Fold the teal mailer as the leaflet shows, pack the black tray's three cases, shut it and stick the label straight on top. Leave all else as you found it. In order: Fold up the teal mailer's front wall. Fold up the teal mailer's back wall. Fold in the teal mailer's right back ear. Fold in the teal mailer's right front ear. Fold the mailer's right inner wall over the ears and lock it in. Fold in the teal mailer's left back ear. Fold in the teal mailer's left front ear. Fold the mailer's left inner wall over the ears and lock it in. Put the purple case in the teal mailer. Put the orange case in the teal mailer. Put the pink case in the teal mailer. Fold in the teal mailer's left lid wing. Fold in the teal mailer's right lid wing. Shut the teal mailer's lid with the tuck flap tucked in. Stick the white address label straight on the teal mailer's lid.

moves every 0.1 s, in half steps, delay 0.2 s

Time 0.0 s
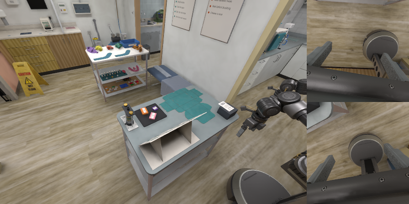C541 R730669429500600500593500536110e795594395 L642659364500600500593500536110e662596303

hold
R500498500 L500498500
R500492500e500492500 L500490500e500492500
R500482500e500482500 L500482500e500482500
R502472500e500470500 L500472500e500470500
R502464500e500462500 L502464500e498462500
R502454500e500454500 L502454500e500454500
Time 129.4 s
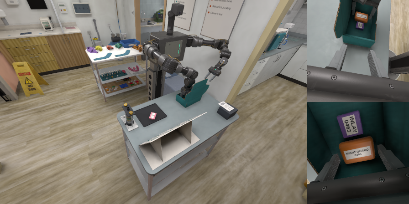C541 R583702490500600500555500417085e532604474 L640665525438567459445500583048e694607616

R445448464500504500500
R422474449500512500500
R408490441500522500500e403486471
R398500435500532500500
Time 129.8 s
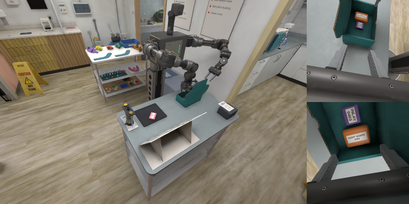C541 R576686486500600500554500416094e521593469 L640665526438567459445500583048e694607616

R396500433500540500500
R394500433500544500500
R394500431500544500500
R392502431500542502500e394498497
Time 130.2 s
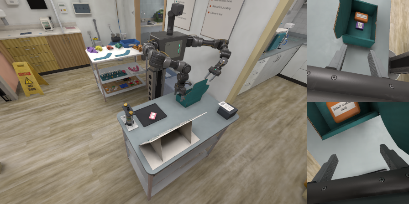C541 R560686475500600500538500407094e505592466 L639665526438567459445500583048e694607616

R392500429500540502500
R392500429500540500500
R392500431500542500500
R392500431500542500500
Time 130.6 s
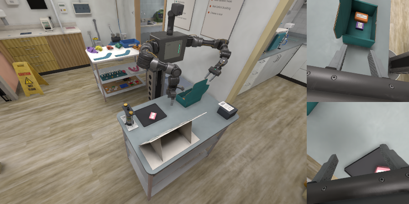C541 R537686461500600500507500400094e479593465 L639665525438567459445500583048e694607616

R396500433500538500500
R408500441498530500500e435500518
R422504451498522502500
R443518464498512502500
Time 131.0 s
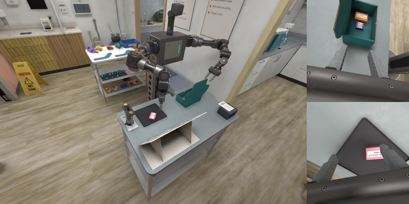C541 R517686448500600501481501402094e463595468 L639665525438567459445500583048e694607616

R457538473
R471556481500502500500
R482558487
R490542494500500500500
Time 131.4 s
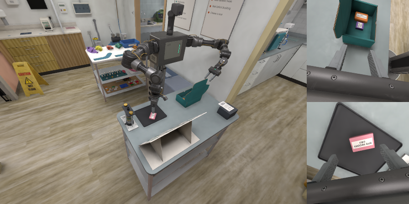C541 R506690441500600500474500404094e458598470 L640665526438567459445500583048e694607616

hold
hold
hold
hold
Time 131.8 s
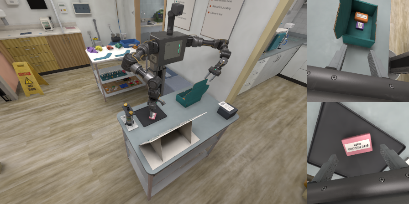C541 R504697439500600500473500404094e459601469 L639665525438567459445500583048e694607616

R502522498
R502544498
R502554500
R502546500
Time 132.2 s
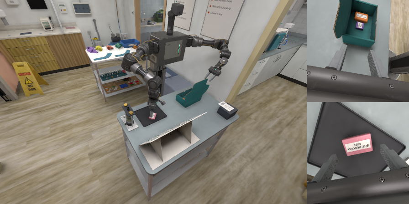C541 R504699440500600500473500404094e460603469 L639665526438567459445500583048e694607616

R500536500
R500526500
R500516500
R500506500
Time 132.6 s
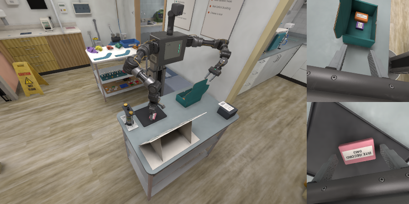C541 R505707439500600500473500404094e461606468 L639665525438567459445500583048e694607616

hold
R500498500500500500494
R500498500
hold
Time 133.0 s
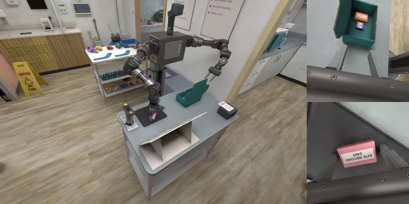C541 R505709439500600500473500404094e462608468 L639665525438567459445500583048e694607616

R500500500500500500494
hold
R500500500500500500494
R500500502
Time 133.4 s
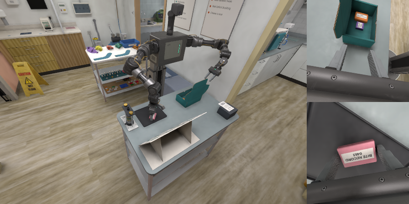C541 R505709439500600500473500404082e462607468 L639665526438567459445500583048e694607616

R500500502500500500494e502492500
Le500496500
hold
R500496500
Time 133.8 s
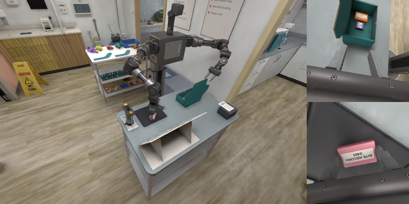C541 R505709439500600500473500404075e462607468 L639665526438567459445500583048e694607616

R500478500500500500494
R500456500
R500444500
R498446500
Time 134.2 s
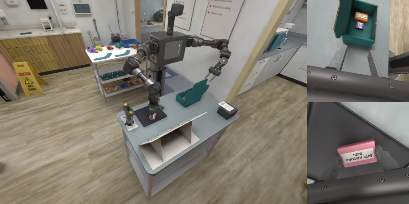C541 R505707439500600500473500404074e461604468 L639665525438567459445500583048e694606616

R500464500
hold
hold
hold
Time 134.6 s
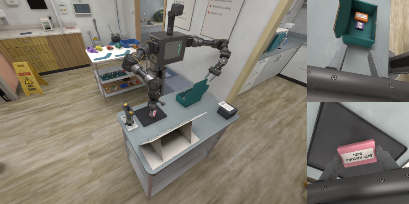C541 R504698439500600500473500404074e459601469 L639665526438567459445500583048e694606616

R510462506
R521426515
R535420523500498500500
R541450533500496500500
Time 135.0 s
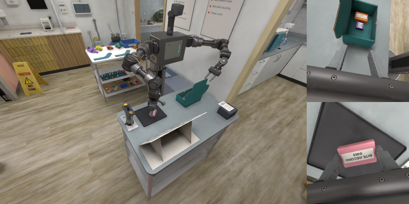C541 R506694440500600500473500404074e459598469 L639665525438567459445500583048e694606616

R556478546500492500500
R564494560500486500500e540490489
R574500576500478500500e552492486
R583500587502474500500e564488486
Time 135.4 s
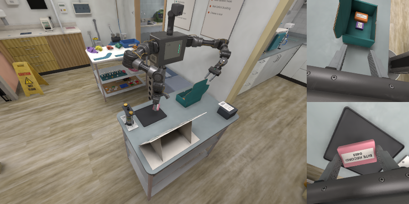C541 R513685446500600499476500403074e461595469 L639665526438567459445500583048e694606616

R587500591502472500500e574496486
R589498591502470500500e582498485
R591498589500468500500e592494487
R593500587500470500500e602492491
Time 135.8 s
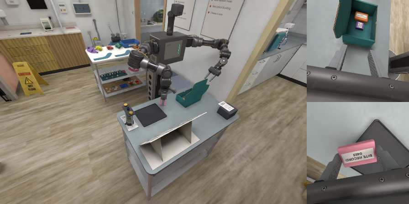C541 R528685461500600500491500400074e472593466 L639665526438567459445500583048e694607616

R597500581500470500500e618478500
R600500575502472500500e622476508
R606498565502470500500
R612498558500470500500
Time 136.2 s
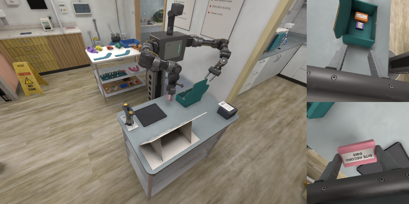C541 R548685479499600499514500401074e498590465 L639665525438567459445500583048e694606616

R614500552500470498500
R618500548500470498500
R619500544500468498500e613498542
R619498544500470500500e616496552
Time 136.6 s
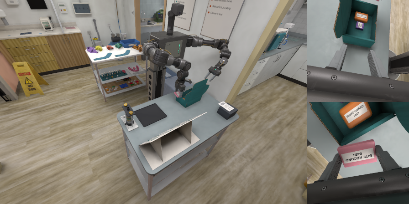C541 R569685490499600500533500406074e521590470 L640665526438567459445500583048e694606616

R613498540500474500500e608498557
R605500541500478500500e594504555
R591504537500484498500e580510551
R573510536500490498500e564510546
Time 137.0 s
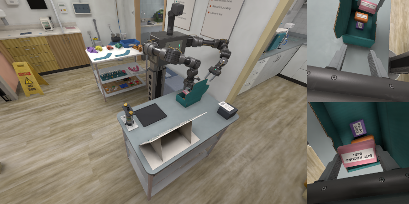C541 R591685499499600500550501414074e542590481 L640665526438567459445500583048e694606616

R553532528
R533558521
R516582511
R504592502
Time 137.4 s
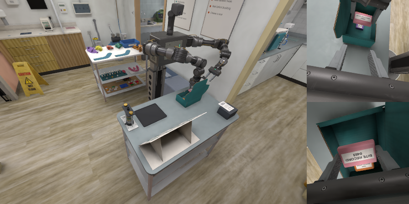C541 R605689505499600500556500417074e553595488 L640665526438567459445500583048e694606616

R500582500
R498562498
R500540500
R498526500498500500510
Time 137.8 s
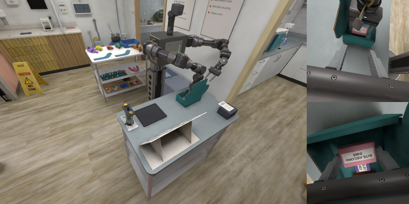C541 R606705506500600500555501417074e555606490 L640665525438567459445500583048e694606616

R500512502
R500504500500500500500
R500500500
hold
